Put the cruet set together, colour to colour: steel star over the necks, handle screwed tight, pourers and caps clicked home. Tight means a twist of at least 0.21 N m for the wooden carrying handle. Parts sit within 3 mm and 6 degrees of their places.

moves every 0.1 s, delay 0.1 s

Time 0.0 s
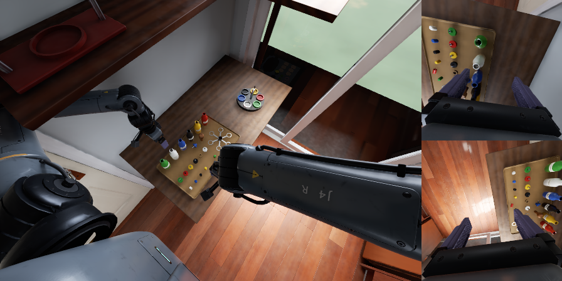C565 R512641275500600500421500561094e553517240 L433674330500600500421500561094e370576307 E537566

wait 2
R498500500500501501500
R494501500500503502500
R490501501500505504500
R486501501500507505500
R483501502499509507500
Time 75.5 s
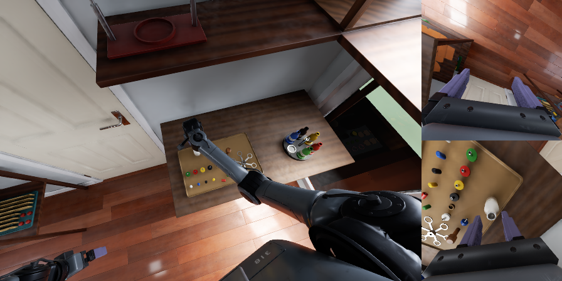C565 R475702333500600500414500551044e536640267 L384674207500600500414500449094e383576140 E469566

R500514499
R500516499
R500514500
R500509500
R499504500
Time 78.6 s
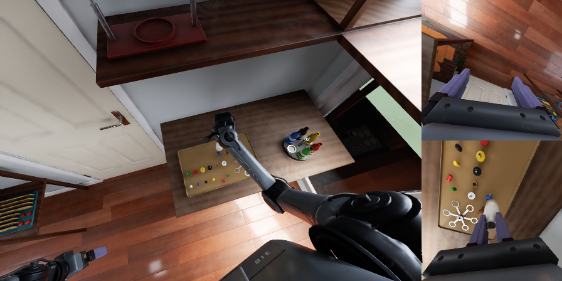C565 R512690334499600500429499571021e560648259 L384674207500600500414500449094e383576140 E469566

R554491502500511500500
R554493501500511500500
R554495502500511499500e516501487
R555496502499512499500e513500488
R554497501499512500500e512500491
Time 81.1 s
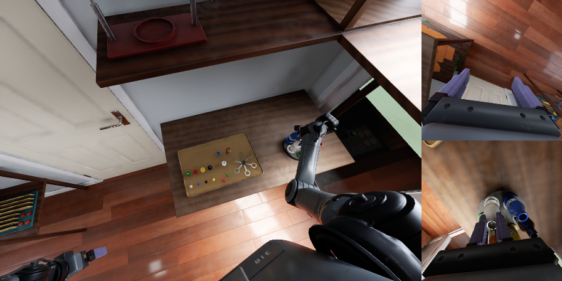C565 R625700336500600500499500600021e580646261 L384674207500600500414500449094e383576140 E469566

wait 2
R500501500
R500503500
R499505500
R499505500
R500505500
R501505500
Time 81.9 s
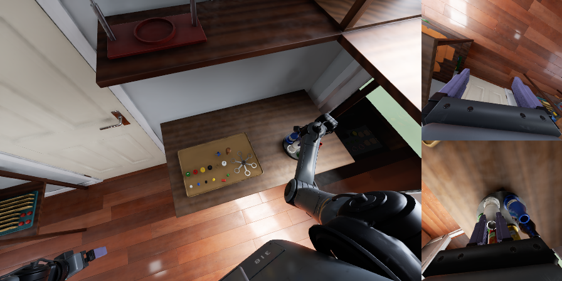C565 R625702336500600500499500600021e579646261 L384674207500600500414500449094e383576140 E469566

R500506500
R500505500
R500504500
R500503500
hold
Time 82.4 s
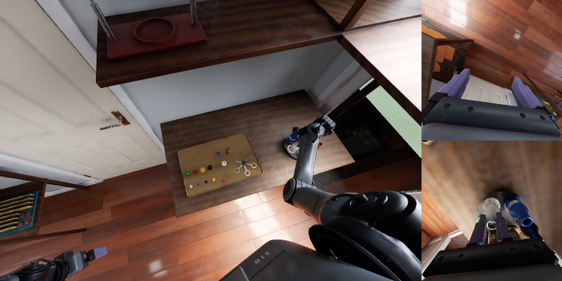C565 R625705336500600500499500600021e578646262 L384674207500600500414500449094e383576140 E469566

hold
R500500500500500500512
hold
hold
hold
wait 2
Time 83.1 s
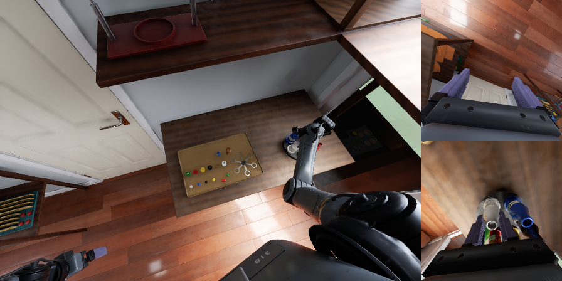C565 R625705336500600500499500600033e578646262 L384674207500600500414500449094e383576140 E469566

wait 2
R500495500
R499489500
R494483500500498500500
R486481499500496500515
R473487496500494500500
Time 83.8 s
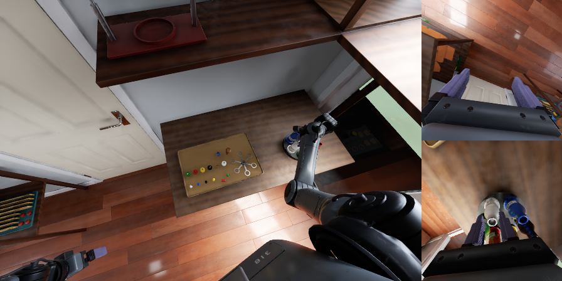C565 R623699336500600500497500600033e579646260 L384674207500600500414500449094e383576140 E469566

R460496492500493500500
R452504488500492501500
R451508486500491501500
R452511485500491500500
R452514485500491500500
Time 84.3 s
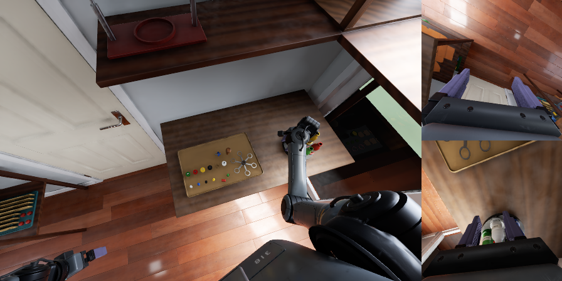C565 R600699330500600500482500598048e574649248 L384674207500600500414500449094e383576140 E469566

R452516486500490500500
R453516488500490501500
R453516487500491501500
R453517487500491500500
R454518486500491500500
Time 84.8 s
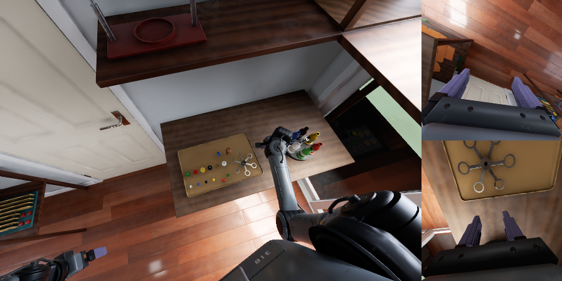C565 R574708323500600500465500594048e568650236 L384674207500600500414500449094e383576140 E469566

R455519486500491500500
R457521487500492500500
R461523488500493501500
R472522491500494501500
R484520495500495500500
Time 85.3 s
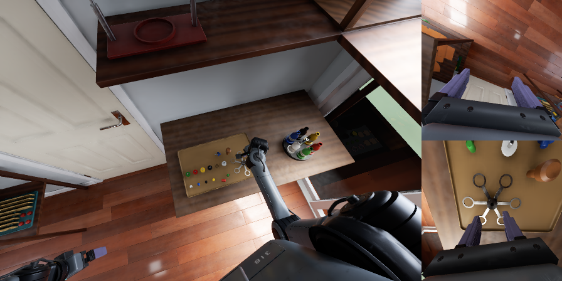C565 R551720316500600500451500587048e563650230 L384674207500600500414500449094e383576140 E469566

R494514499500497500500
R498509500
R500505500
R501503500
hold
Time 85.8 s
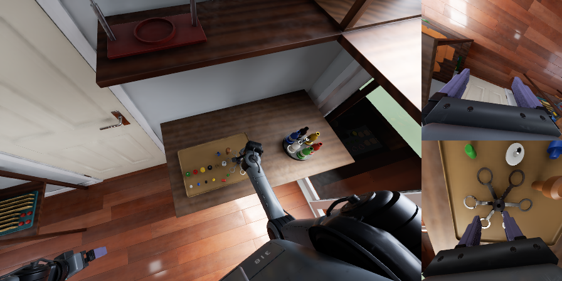C565 R548726315500600500448500585048e559650230 L384674207500600500414500449094e383576140 E469566

hold
R500500500
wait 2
R494501501500499500500
R487502502
R483507503500499500500
R483512503
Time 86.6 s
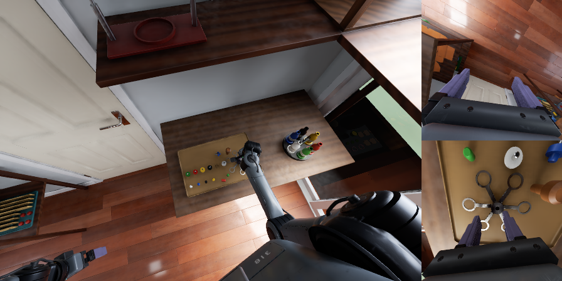C565 R546726316500600500447500585048e559650231 L384674207500600500414500448094e383576140 E469566

R489513502500499500500
R496511501
R500507500
hold
R500500500
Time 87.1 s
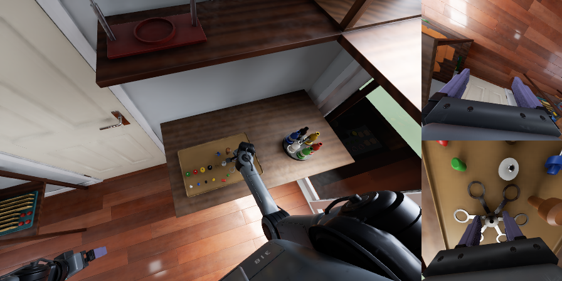C565 R541732317500600500446500584048e555650234 L384674207500600500414500449094e383576140 E469566

R501500500501500500460
R500500500500500500460
R500500500500500500460
hold
R500500499500500500460
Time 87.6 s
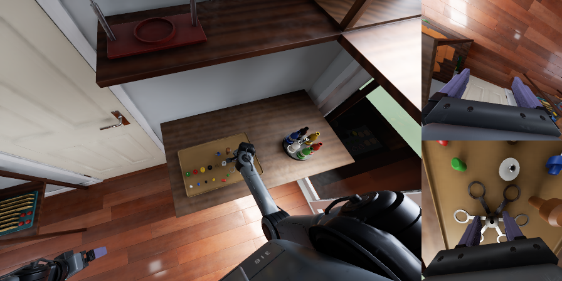C565 R541732317500600500446500584042e555650234 L384674207500600500414500449094e383576140 E469566

R500500499500500500472
hold
hold
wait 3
R500494500
R501488501
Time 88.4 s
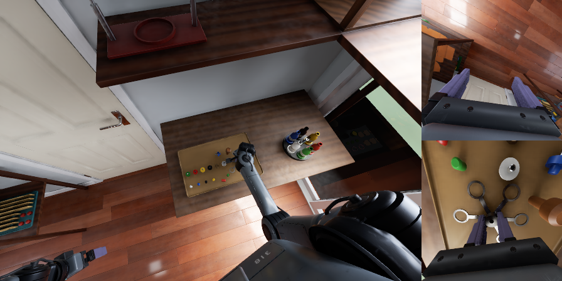C565 R541732317500600500446500584027e555650234 L384674207500600500414500449094e383576140 E469566

R509479502500501500500
R518472504500503500500
R530469506500504500500
R537469509499504500500
R542471511499504500500
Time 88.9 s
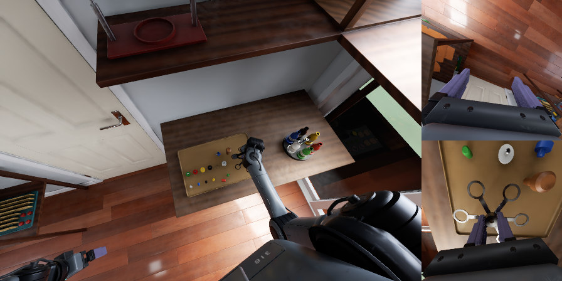C565 R551718319500600500450500587027e562650232 L384674207500600500414500449094e383576140 E469566

R543473512500505500500
R543475512500505500500
R544476513500505500500
R545477514500505500500
R546479513500506499500
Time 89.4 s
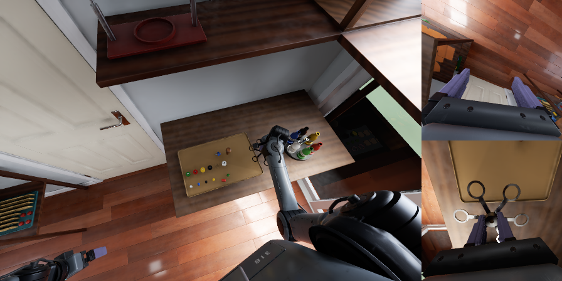C565 R575704325499600500458500591027e569650236 L384674207500600500414500449094e383576140 E469566

R546480513500506499500
R547481513500506500500
R547482513500506500500
R547483513500505500500
R548485513500505500500
